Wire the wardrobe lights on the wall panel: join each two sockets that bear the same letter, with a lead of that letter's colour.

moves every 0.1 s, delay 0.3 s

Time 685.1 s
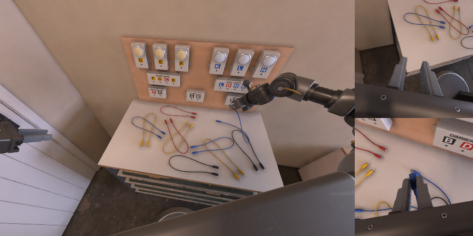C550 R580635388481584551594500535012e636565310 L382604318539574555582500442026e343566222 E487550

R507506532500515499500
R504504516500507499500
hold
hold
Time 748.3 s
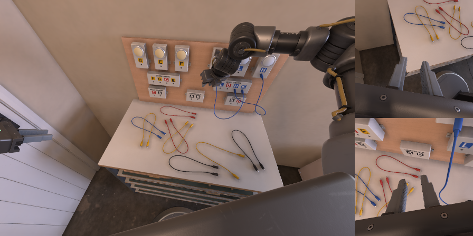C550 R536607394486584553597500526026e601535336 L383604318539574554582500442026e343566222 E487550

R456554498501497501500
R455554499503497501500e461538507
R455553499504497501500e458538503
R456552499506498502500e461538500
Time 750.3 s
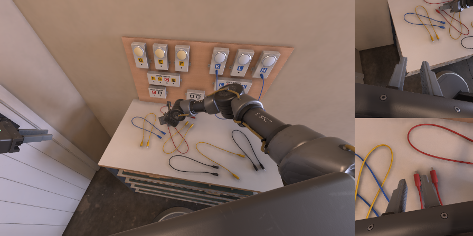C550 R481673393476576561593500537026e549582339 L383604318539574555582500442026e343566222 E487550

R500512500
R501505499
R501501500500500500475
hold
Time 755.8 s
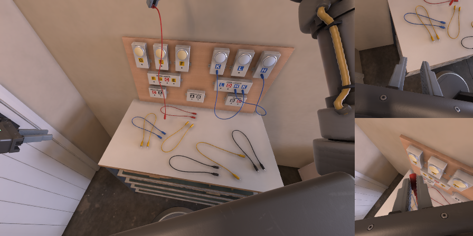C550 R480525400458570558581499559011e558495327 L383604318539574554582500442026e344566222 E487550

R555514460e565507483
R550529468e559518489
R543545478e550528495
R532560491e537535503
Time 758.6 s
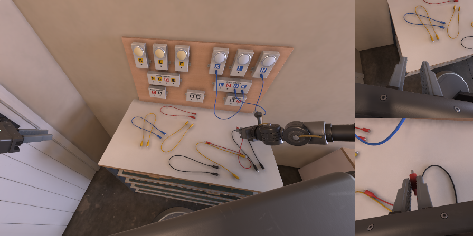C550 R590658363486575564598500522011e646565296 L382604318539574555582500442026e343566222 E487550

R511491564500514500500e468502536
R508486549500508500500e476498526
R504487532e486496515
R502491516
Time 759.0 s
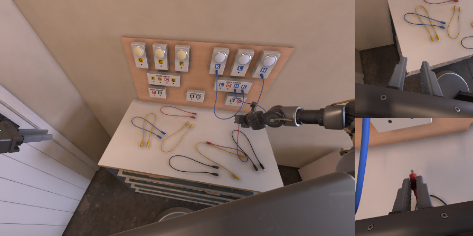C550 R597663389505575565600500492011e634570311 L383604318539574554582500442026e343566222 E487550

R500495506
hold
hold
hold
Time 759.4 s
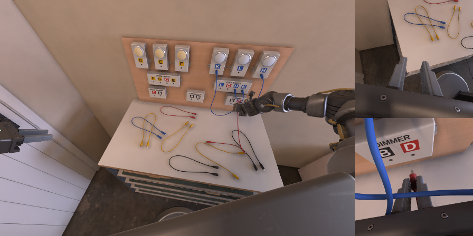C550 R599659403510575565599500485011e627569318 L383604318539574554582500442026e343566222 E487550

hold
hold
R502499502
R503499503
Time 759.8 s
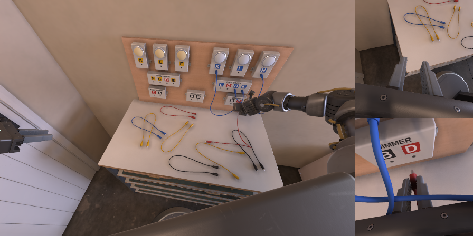C550 R599659404510575565599500485011e627569319 L383604318539574554582500442026e343566222 E487550

R504499505
R504500505
R504500505499500500500
R503500505
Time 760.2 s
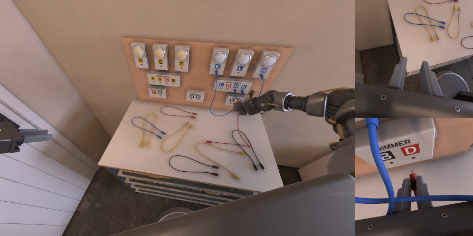C550 R600658404510575565599500485011e627569319 L383604318539574555582500442026e343566222 E487550

R503499506
R503499506
R502499506
R501500506
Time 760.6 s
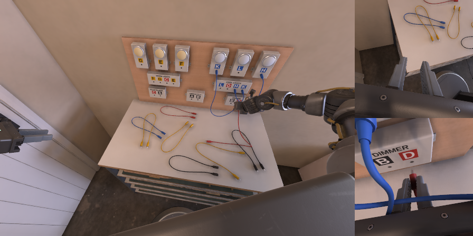C550 R601658406509576565599500485011e626569319 L383604318539574555582500442026e343566222 E487550

R501500507
R501500507
R501499506
R501499506
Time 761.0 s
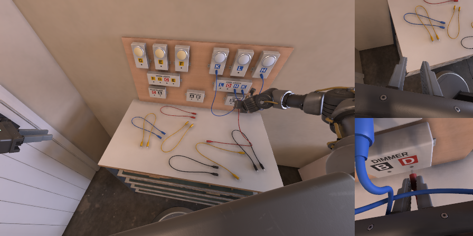C550 R602658408510576565599500485011e625569320 L383604318539574555582500442026e343566222 E487550

R501499507
R501500509
R502500510
R502500512
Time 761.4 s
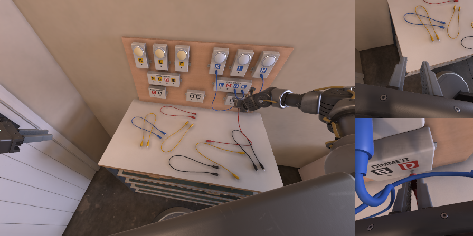C550 R602658410509576564599500485011e624570321 L383604318539574555582500442026e343566222 E487550

R502500513
R502500514
R502500514
R503500516
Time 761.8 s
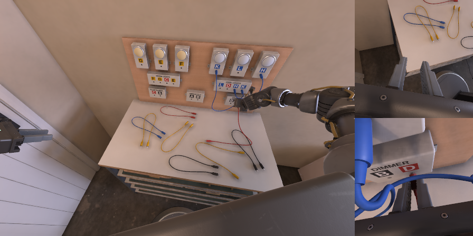C549 R603658413509576564599501486012e623570323 L383604318539574555582500442026e343566223 E487550

R500502503500500500500
R500501502
R500501502500501499500
hold
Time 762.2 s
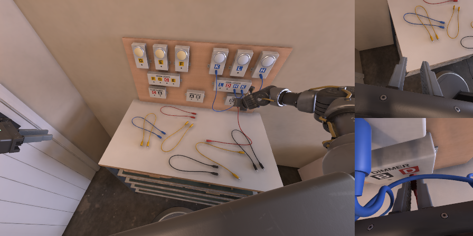C549 R603658414509577564599501486012e622571324 L383604318539574555582500442026e343566224 E487550

hold
R500501503
R500500502 L501500502
R499499499 L501500502
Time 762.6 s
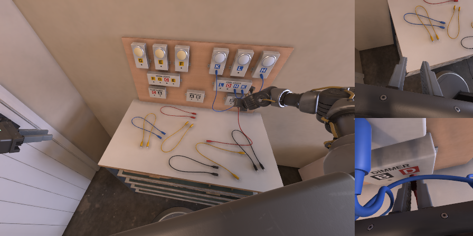C550 R603658412509576565599501485012e623570322 L383604318539574555582500442026e343566222 E487550

R499499496
R499499495
hold
hold
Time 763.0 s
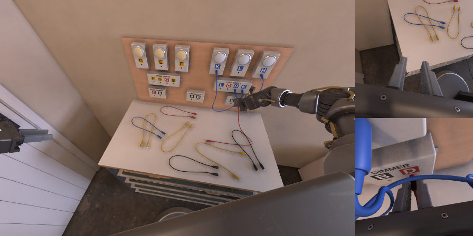C550 R603658412509576565599501485012e623570322 L383604318539574555582500442026e343566222 E487550

R499498498500500500500
hold
hold
hold
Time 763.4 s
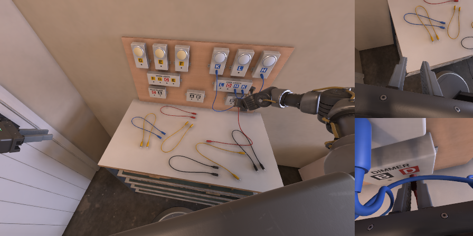C550 R603658412510575565599501485012e624570321 L383604318539575554582500442026e343566222 E487550

R500499499500500500500
hold
hold
hold
R500500500
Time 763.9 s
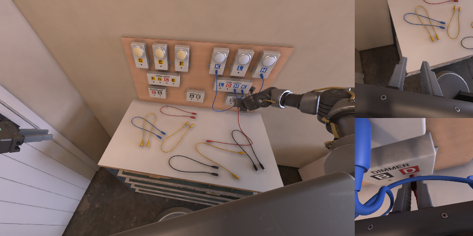C550 R602658412509575566599501485012e624571321 L383604318539574554582500442026e343566222 E487550

hold
hold
hold
hold
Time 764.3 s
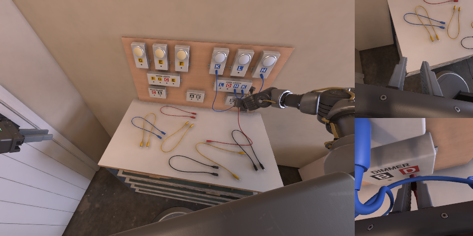C550 R603658412509575566599501485012e624571321 L383604318539574554582500442026e343566222 E487550

R500500500500500500514
hold
hold
hold
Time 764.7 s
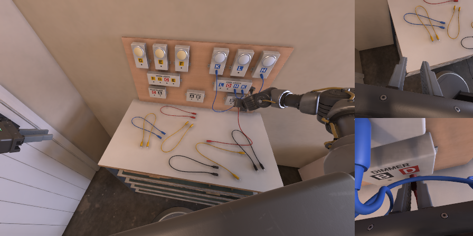C550 R603658412509575566599501485012e624571321 L383604318539574554582500442026e343566222 E487550

R500496496499500500500
R498489487498500500500
R495482475498496500500
R491478461499487499500
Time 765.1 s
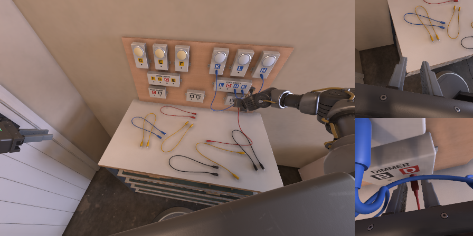C550 R603658412509575566599501485026e624571321 L383604318539574555582500442026e343566222 E487550

R488478449499478499500
R485483443499472500500
R479491441497468500500
R471500443495468499500
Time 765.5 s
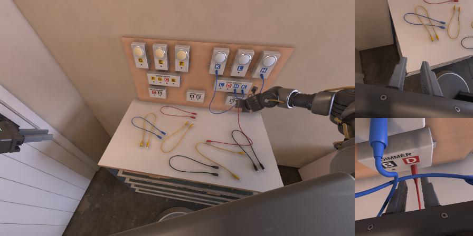C550 R601652403506576565600500492026e631566315 L383604318539574554582500442026e343566222 E487550

R464507446493470498500e511494484
R461511447493471497500e504495494
R458514448493469496500
R457517452494467496500
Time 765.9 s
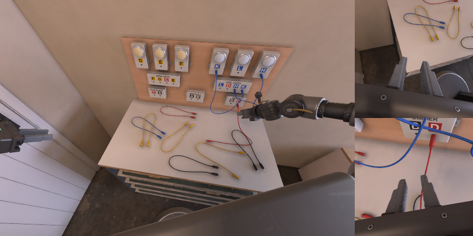C550 R593648382481578560595499531026e643561301 L383604318539574555582500442026e343566223 E487550

R455522460495464497500
R456527472498461498500
R457531487500461500500
R459533500501462503500e466519538
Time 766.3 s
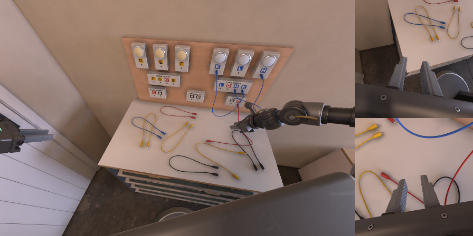C550 R577653362465584542575499566026e644561300 L383604318539574554582500442026e343566222 E487550

R465530505501466504500e464517537
R475523506501475503500
R485514504501485502500
R494505501500493501500
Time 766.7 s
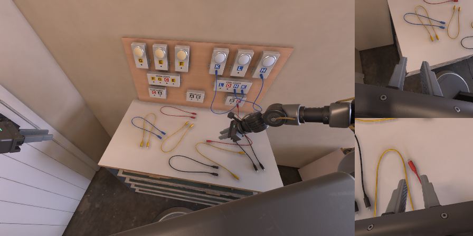C550 R560665355449584518532499595026e634567311 L383604318539574555582500442026e343566222 E487550

hold
hold
R500500500
hold
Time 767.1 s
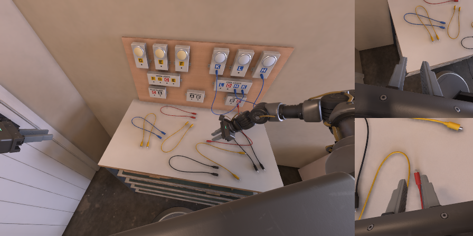C550 R553671356444582505508499600026e626571319 L383604318539574554582500442026e343566222 E487550

hold
hold
hold
hold
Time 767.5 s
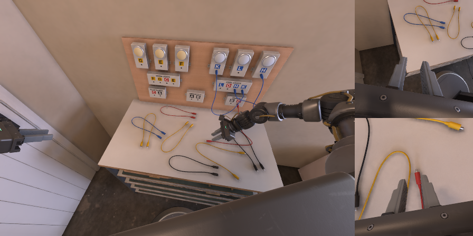C550 R553671356444582505507500600026e626571319 L383604318539574555582500442026e343566222 E487550

hold
hold
hold
R498505501
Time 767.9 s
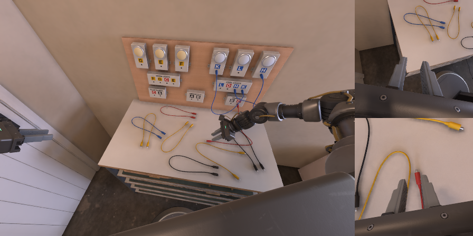C550 R553671356444582505507499600026e626571319 L383604318539574555582500442026e343566222 E487550

R496511503500501500500
R493519504500501501500
R493522505500501501500
R495524503
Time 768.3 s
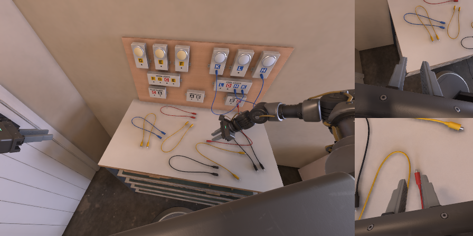C550 R553672356444582505508499600026e625571320 L383604318539574555582500442026e343566222 E487550

R498521502
R500516500
R501510500
hold
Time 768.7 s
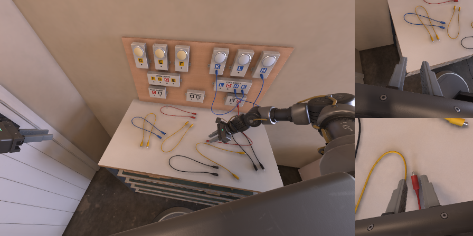C550 R551680358443582505509500600026e621577321 L383604318539574554582500442026e343566222 E487550

R500502499500500500475
hold
hold
hold
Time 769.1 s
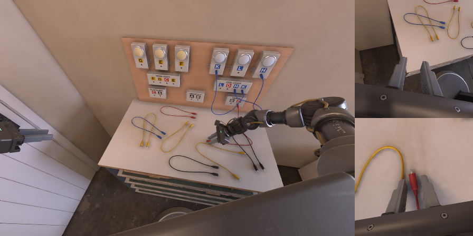C550 R551684358443582505509500600026e619581322 L383604318539574555582500442026e343566222 E487550

hold
hold
hold
R500489500
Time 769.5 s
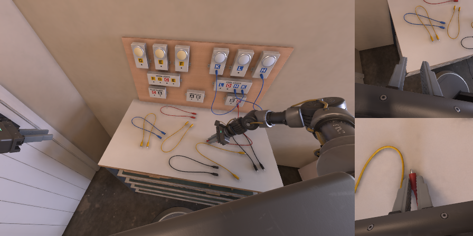C550 R550685358443582505509500600011e619581322 L383604318539574554582500442026e343566222 E487550

R501475500500502500500
R504456501500510498500e522471492
R508443502499520497500e530464485
R513434503498532496500e533463479
R517433505498539496500e531465477
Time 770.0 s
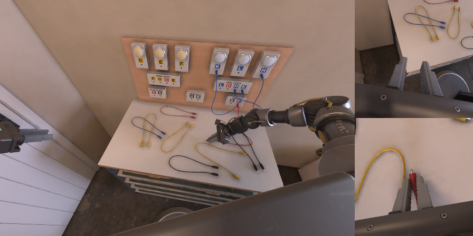C550 R551680358443582506509500600011e621578321 L383604318539574554582500442026e343566222 E487550

R520435513499542498500
R521437523500542500500
R522441532501540501500
R522445539502539502500
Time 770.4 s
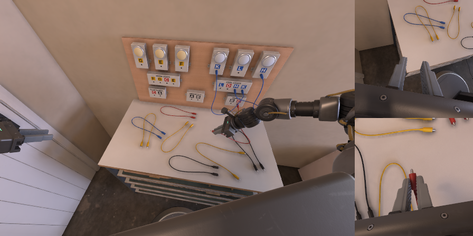C550 R555657359453585524546500589011e633564314 L383604318539574555582500442026e343566222 E487550

R522452549503538502500e487476517
R522462556503536501500
R520476564502534500500
R517491567501532500500
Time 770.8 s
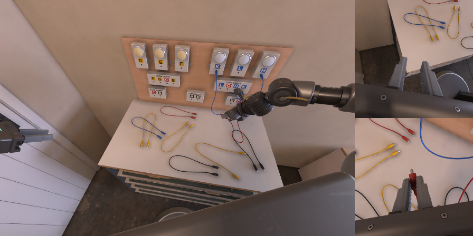C550 R564633370472584547586500551011e637555311 L383604318539574555582500442026e343566222 E487550

R514506567500529500500
R512515559500524500500e456505534
R508522537500515499500
R504522516501507499500
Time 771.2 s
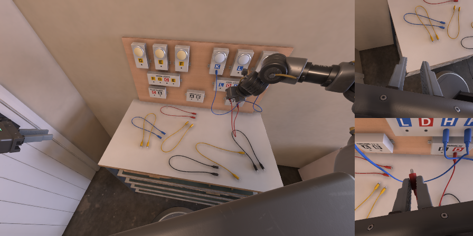C550 R572622393495582557600501508011e626549322 L383604318539574555582500442026e343566222 E487550

R501516502
hold
hold
hold
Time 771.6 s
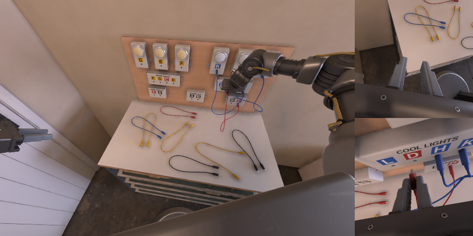C550 R575628409509582557599500484011e614551331 L383604318539574554582500442026e343566222 E487550

hold
hold
hold
hold
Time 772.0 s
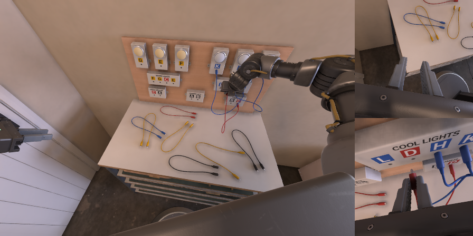C550 R575630409509582557599500484011e613552331 L383604318539574555582500442026e343566222 E487550

R501500500
R502500502499500500500
R504500503
R504499504
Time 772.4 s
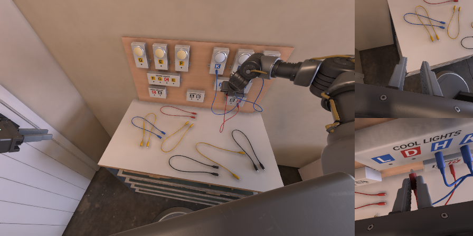C550 R575630409509582557599500484011e613552332 L383604318539574555582500442026e343566222 E487550

R504499503499500501500
R503499504
R503499505
R502500506
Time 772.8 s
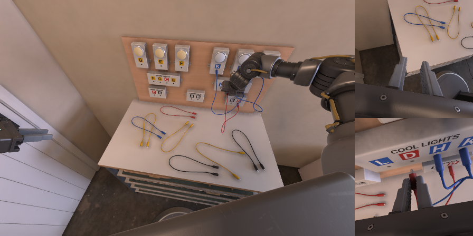C550 R577630410509582556599500484011e613552331 L383604318539574554582500442026e343566222 E487550

R501500506
R501500506
R501500505
R501500505
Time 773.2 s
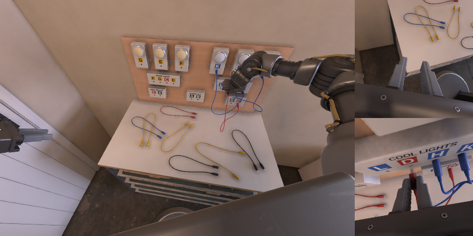C550 R577630412508583556599501484011e613552332 L383604318539574555582500442026e343566222 E487550

R501500507
R501500509
R501501510
R501501510
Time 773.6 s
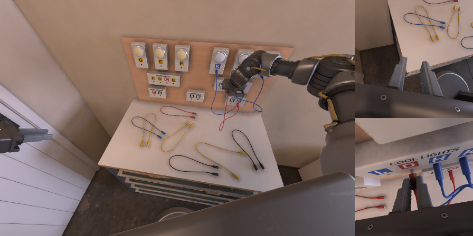C550 R578630414508583555599500485011e612553333 L383604318539574555582500442026e343566223 E487550

R501501510
R501501510
R502501512
R502501515
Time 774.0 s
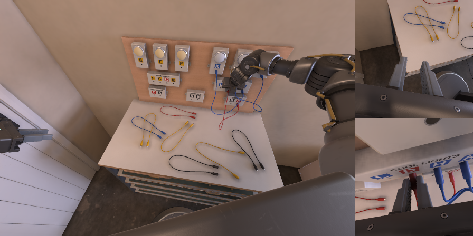C549 R578629416508583555599500484011e610553334 L383604318539574555582500442026e343566223 E487550

R502501516
R501503504501500500500
R500502504
R500502504502500500500
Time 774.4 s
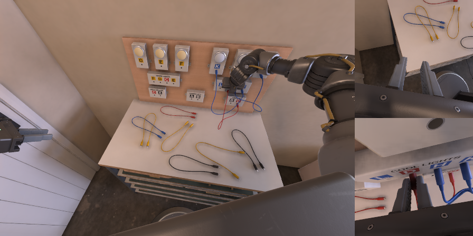C549 R578630417508584554599500485011e609553336 L383603318539574555582500442026e343566224 E487550

hold
hold
hold
hold
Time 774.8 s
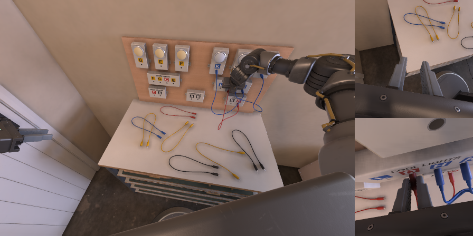C550 R578630416508584554599500485012e610553334 L383604318539574555582500442026e343566223 E487550

R499500501502500500500
R498500498
R498500497
hold
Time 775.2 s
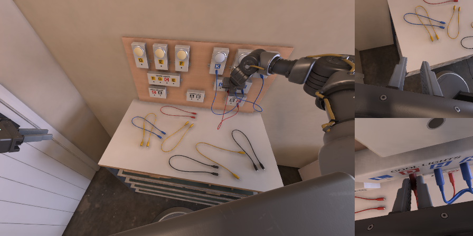C549 R578630416509584554599500485012e610553334 L383604318539574555582500442026e343566223 E487550

R498500497
hold
hold
R500499499500500500500
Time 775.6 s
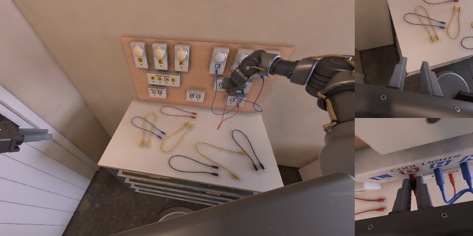C550 R578630415509582556599500484012e611553332 L383604318539575554582500442026e343566222 E487550

hold
hold
hold
R500500500
hold
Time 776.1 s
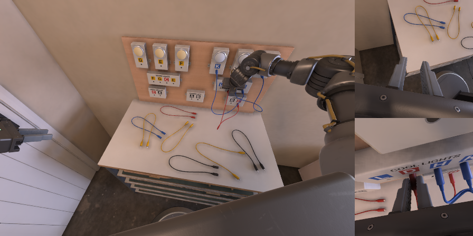C550 R578630416509582556599500484012e611553333 L383604318539574554582500442026e343566222 E487550

hold
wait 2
R500500499500500500514
hold
hold
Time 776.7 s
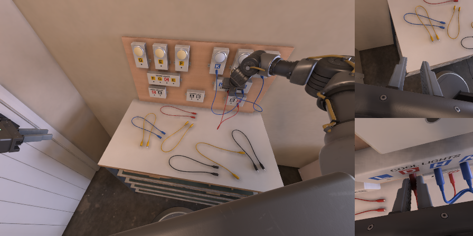C550 R578630416509582556599500484012e611553333 L383604318539574555582500442026e343566222 E487550

hold
R500496497
R498488490499499500500
R495480477499495500500
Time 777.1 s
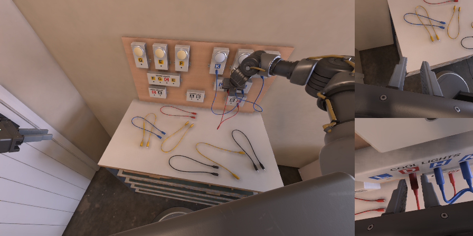C550 R578630415509582556599500484026e611553333 L383604318539574554582500442026e343566222 E487550

R491477460500486501500
R489480447500476501500
R490486440500467500500
R493496440499462500500e547499455
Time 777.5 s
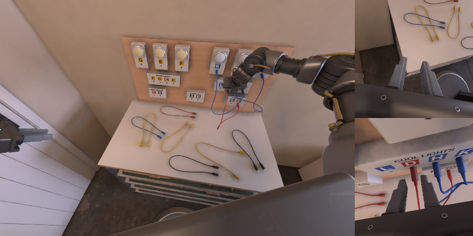C550 R577625409507583556599500489026e614551331 L383604318539574554582500442026e343566222 E487550

R498509445499459500500e544505454
R502518450499457500500e537507456
R505522451499456500500
R507523451499457501500
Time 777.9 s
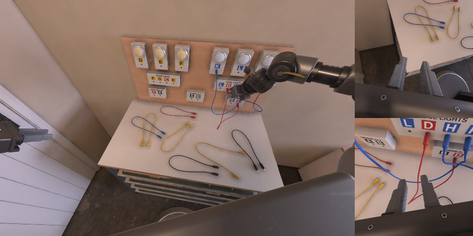C550 R573620388482583553595500532026e632549317 L383603318539574555582500442026e343566223 E487550

R508524450500457500500
R509526449501457500500
R509528449502457500500
R510530448503457500500
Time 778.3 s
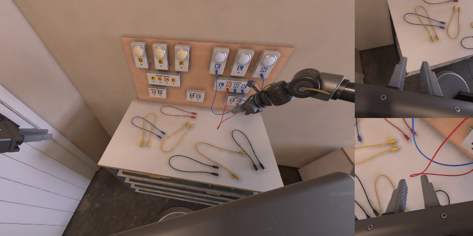C550 R576629368457583534562500578026e644552301 L383604318539574554582500442026e343566222 E487550

R510531449505458501500
R511531450505458502500
R513531454504458502500
R516530459502457502500e488504520
